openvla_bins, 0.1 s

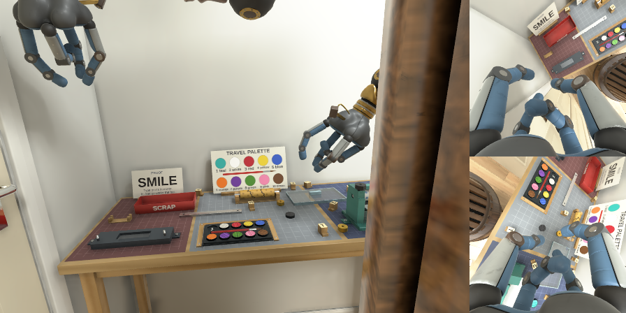R 248 23 749, -54 78 33, 20 -26 94, 29, tips 0 -22 179, 50 0 179, 0 27 179, 26 0 113. L -360 -176 570, -5 80 60, 96 -12 24, 30, tips 0 22 179, 50 0 179, 0 -27 179, 26 0 114. Camera 402, -6 -97 -25

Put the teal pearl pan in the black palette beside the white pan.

144 123 135 127 120 126 39 128 128 128 128 128 128 128 128 128 128 128 128 128 128 128 128 128 128 38 128 128 128 128 128 128 128 128 128 128 128 128
